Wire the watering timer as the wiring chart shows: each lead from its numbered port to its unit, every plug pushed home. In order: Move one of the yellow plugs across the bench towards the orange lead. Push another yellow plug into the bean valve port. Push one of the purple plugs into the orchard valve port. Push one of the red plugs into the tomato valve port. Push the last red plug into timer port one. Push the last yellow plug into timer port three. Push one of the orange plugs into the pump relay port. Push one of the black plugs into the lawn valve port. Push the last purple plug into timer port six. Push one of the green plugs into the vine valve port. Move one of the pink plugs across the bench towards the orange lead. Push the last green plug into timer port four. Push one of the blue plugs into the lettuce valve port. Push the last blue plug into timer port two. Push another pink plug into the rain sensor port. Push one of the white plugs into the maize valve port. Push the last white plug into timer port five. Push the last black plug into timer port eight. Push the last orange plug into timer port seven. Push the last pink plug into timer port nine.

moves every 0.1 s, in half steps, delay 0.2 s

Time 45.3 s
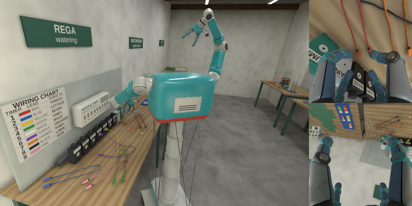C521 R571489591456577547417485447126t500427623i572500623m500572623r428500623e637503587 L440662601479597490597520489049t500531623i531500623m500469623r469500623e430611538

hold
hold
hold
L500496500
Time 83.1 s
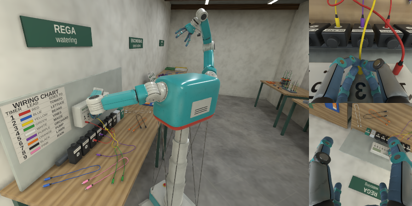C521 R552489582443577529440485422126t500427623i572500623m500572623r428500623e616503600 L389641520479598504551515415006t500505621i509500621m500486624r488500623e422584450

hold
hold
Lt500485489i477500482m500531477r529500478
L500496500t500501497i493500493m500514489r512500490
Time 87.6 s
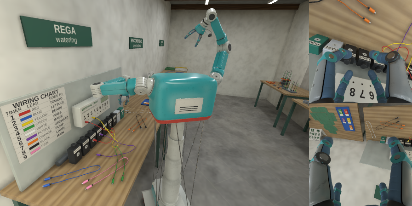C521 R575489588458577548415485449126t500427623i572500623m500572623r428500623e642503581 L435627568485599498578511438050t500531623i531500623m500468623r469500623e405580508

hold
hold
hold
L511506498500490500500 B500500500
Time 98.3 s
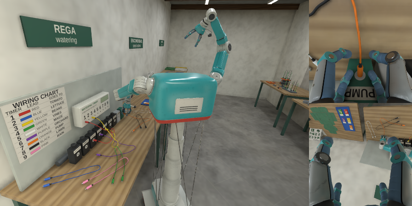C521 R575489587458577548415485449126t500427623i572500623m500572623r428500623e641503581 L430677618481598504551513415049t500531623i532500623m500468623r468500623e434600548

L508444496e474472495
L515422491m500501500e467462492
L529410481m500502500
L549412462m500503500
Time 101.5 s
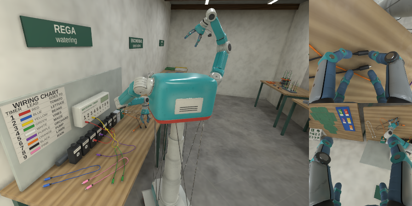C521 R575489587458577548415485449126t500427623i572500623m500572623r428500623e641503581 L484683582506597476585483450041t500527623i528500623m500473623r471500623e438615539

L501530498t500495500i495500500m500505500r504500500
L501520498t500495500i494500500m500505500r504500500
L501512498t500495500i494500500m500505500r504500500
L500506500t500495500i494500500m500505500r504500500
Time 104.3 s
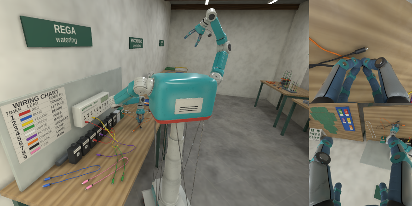C521 R575489587458577548415485449126t500427623i572500623m500572623r428500623e641503581 L469674575501598480566484427007t500510622i505500621m500490622r484500623e425608530

L455484473507570500500
L457486474506570502500e467458478
L459488475506572502500
L462488475505572503500
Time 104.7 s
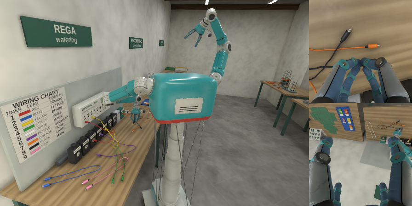C521 R575489587458577548415485449126t500427623i572500623m500572623r428500623e641503581 L458671568492599489514490401007t500510622i505500621m500490621r484500623e416600524

L463490473502570504500
L462490475501570506500
L457490474500572507500
L455492473499572509500
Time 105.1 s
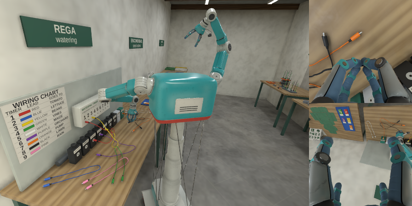C521 R575489587458577548415485449126t500427623i572500623m500572623r428500623e641503581 L449669563485599496462491408006t500510622i505500621m500490621r484500623e411592518

L451496473498570511500
L442504472498564511500
L429516470498552511500
L419526473498536506500
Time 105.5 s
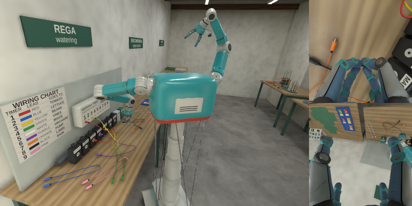C521 R575489587458577548415485449126t500427623i572500623m500572623r428500623e641503581 L440669558479598503427486433006t500510622i505500621m500490621r484500623e406584511

L419530485498518503500
L430526497
L445518504502500501500
L463508505
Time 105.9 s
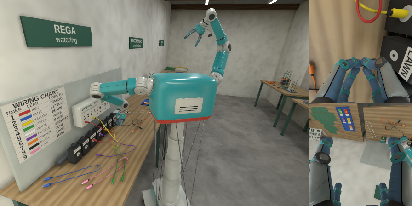C521 R575489587458577548415485449126t500427623i572500623m500572623r428500623e641503581 L422676555477597505417483447006t500510622i505500621m500491621r484500623e405581504

L483500503
hold
hold
hold
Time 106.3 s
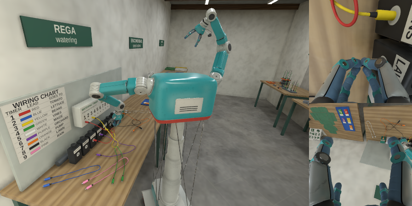C521 R575489587458577548415485449126t500427623i572500623m500572623r428500623e641503581 L418677555476597506417483447006t500510622i505500621m500491621r484500623e404580503

hold
hold
L503498499
hold
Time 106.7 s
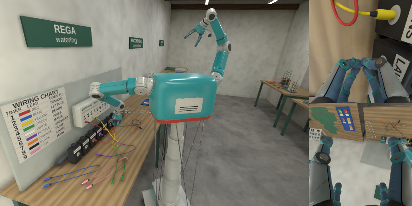C521 R575489587458577548415485449126t500427623i572500623m500572623r428500623e641503581 L418677555476597506417483447006t500510622i505500621m500491621r484500623e404580503

hold
hold
L491490499498500489500
L481484500496498481500
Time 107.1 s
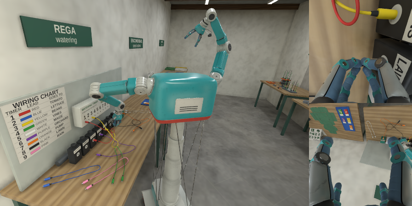C521 R575489587458577548415485449126t500427623i572500623m500572623r428500623e641503581 L419678555477597505417484447006t500510622i505500621m500491621r484500623e404581503

L479486503497498486500t500482489i480500485m500522485r525500483
L485492505t500484490i482500487m500520487r524500485
L483496503t500483489i480500485m500522485r525500483
L478496505t500481487i478500482m500524482r528500480
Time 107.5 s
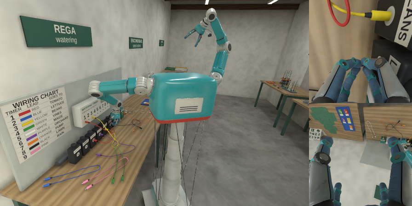C521 R576489587457577548415485449126t500427623i572500623m500572623r428500623e641503581 L416676556486599503416490446006t500510622i504500620m500491621r484500623e404577502

L473496504t500478485i475500479m500527479r531500477
L468498505t500478484i474500478m500528478r532500476
L463498505
L461498505i475500478
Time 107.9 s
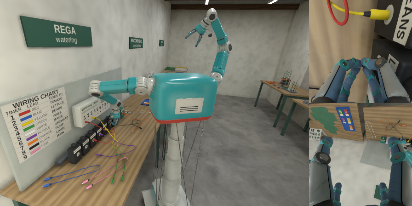C521 R576489587457577548415485449126t500427623i572500623m500572623r428500623e641503581 L416675556488599503416492446006t500509622i503500620m500490621r485500623e404577502

L461500505
L462500504
L467500502e499492502
L474500500
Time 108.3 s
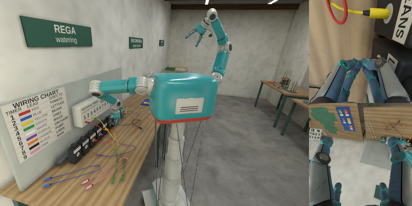C521 R577489587457577548415485449126t500427623i572500623m500572623r428500623e641503581 L416675556489599503416492447006t500509622i502500619m500490621r484500623e404577503

L477500499
L478500500
hold
hold
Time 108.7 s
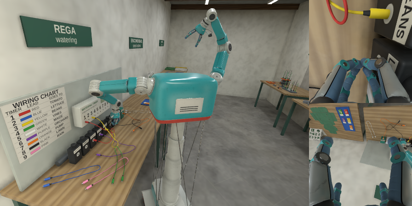C521 R576489587457577548415485449126t500427623i572500623m500572623r428500623e641503581 L416675556487599503416491446006t500509622i502500619m500490621r484500623e404576503

L489498498
L501498496
L506500494
L508498496
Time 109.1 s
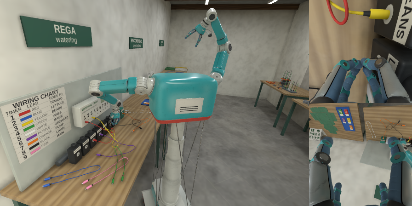C521 R575489587458577548415485449126t500427623i572500623m500572623r428500623e641503581 L416676556486599503416490446005t500509622i502500619m500490621r484500623e404576503

L508496496t500483489i483500486m500522485r526500483
Lt500485491i484500488m500520487r524500485
hold
hold
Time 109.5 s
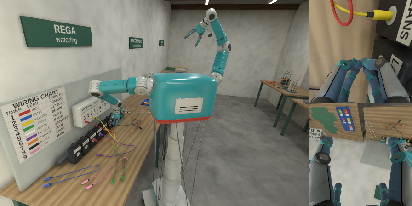C521 R575489587458577548415485449126t500427623i572500623m500572623r428500623e641503581 L417676555485599504416489446006t500509622i503500620m500490621r484500623e404577503

hold
L498498499499498497500
L496498502499496494500
L491496503
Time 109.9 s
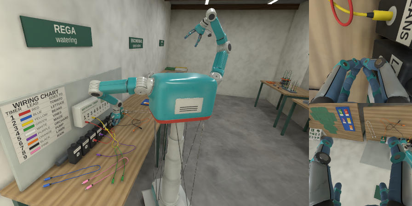C521 R575489587458577548415485449126t500427623i572500623m500572623r428500623e641503581 L417676555486599503417490446006t500509622i503500620m500490621r484500623e404577503

L489496502
L487496501
L482496502500500500500t500482488i481500485m500523484r527500482
L476498504t500480487i479500482m500526481r530500479
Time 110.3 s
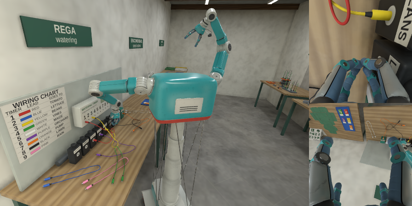C521 R576489587457577548415485449126t500427623i572500623m500572623r428500623e641503581 L416676556488599503417492445006t500509622i503500620m500490621r484500623e404576503

L472498506t500478485i476500479m500528478r533500476
L468498505
L465498506t500478484r533500475
L463500505m500528478
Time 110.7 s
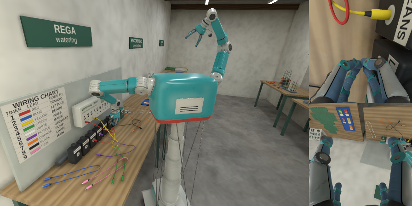C521 R576489587457577548415485449126t500427623i572500623m500572623r428500623e641503581 L416675556491600502417493445005t500509622i502500619m500491621r484500623e404576503

hold
L472500503
L477500502
L480502501
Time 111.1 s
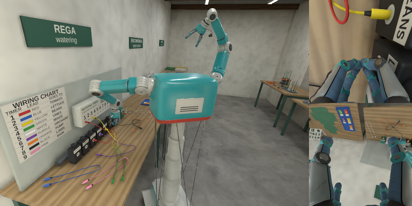C521 R577489587457577548415485449126t500427623i572500623m500572623r428500623e641503581 L416675556491600502417493445005t500509622i502500619m500491621r484500623e404576503

L483500501
hold
hold
hold
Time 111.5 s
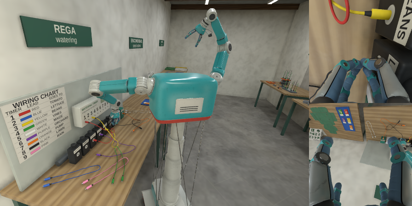C521 R576489587457577548415485449126t500427623i572500623m500572623r428500623e641503581 L416676556490599502417493445005t500509622i502500619m500491621r484500623e404576503

hold
L486500500
L487500498
L489500498
L491498499
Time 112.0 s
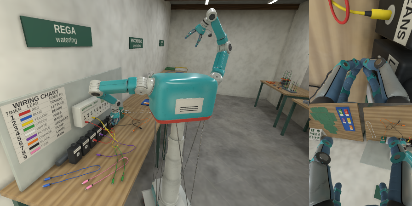C521 R576489587457577548415485449126t500427623i572500623m500572623r428500623e641503581 L416676556489599502417493445005t500509622i502500619m500491621r484500623e404576503

L494496498
hold
L497496501
L496496502
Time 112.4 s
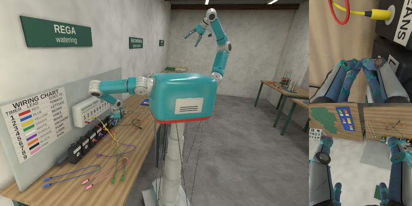C521 R575489587458577548415485449126t500427623i572500623m500572623r428500623e641503581 L416676556489599503417492445005t500509622i502500619m500491621r484500623e404576503

hold
L499498502
hold
hold
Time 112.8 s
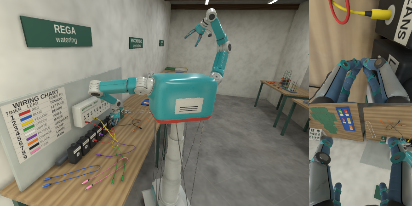C521 R575489587458577548415485449126t500427623i572500623m500572623r428500623e641503581 L416676556489599502417492445005t500509622i502500619m500491621r484500623e404577503

L499500497
L495500497
L494496498
L494496498t500480486i479500482m500526481r530500479
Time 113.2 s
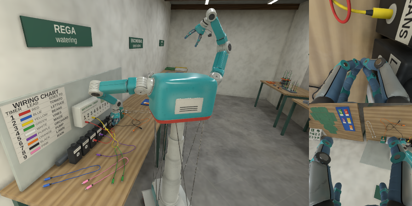C521 R575489587458577548415485449126t500427623i572500623m500572623r428500623e641503581 L416676556489599503417492445005t500509622i502500620m500491621r484500623e404577503

Lt500478484i477500479m500528478r533500475
L495496497
L494494494
hold
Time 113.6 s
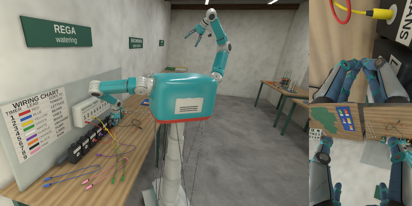C521 R575489587458577548415485449126t500427623i572500623m500572623r428500623e641503581 L416676556489599503417492445005t500509622i502500620m500491621r484500623e404577503

L498494496
L498492499
L496494499
L494496501t500480486i479500482m500526481r530500479
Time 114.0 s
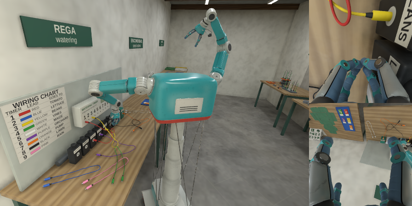C521 R575489587458577548415485449126t500427623i572500623m500572623r428500623e641503581 L416675555489599502417492445005t500509622i502500620m500491621r484500623e404576502

Lt500478484i476500479m500528478r533500475
L492498502
L494496501
L498492503i476500478
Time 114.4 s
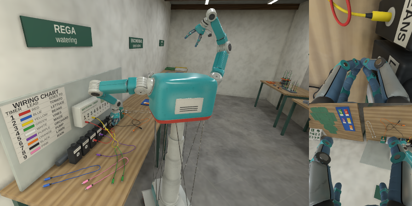C521 R576489587457577548415485449126t500427623i572500623m500572623r428500623e641503581 L416676556489599502417492445005t500509622i502500620m500491621r484500623e404576502

L498494503
hold
L499494504
hold
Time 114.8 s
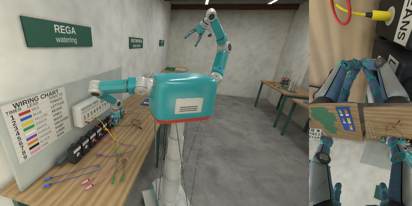C521 R575489587458577548415485449126t500427623i572500623m500572623r428500623e641503581 L416675556489599502417492445005t500509622i502500620m500491621r484500623e404576503

L502498501t500479486i478500481m500526481r531500478
L501498498t500483489i482500486m500522486r526500483
L498498499t500484490i484500487m500520487r525500484
L496498499i483500487
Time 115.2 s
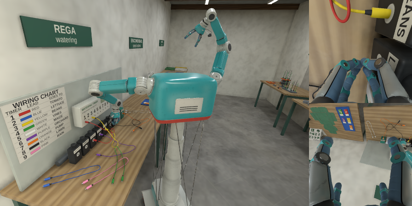C521 R575489587458577548415485449126t500427623i572500623m500572623r428500623e641503581 L416675557488599503417491445005t500509622i503500620m500491621r484500623e404576503

L493496500t500483489i482500485m500522485r527500483
L492496502t500481487i479500482m500525482r529500480
L492496502t500479485i476500479m500528479r532500477
L490496501501502503500t500478484i475500477m500529477r533500475
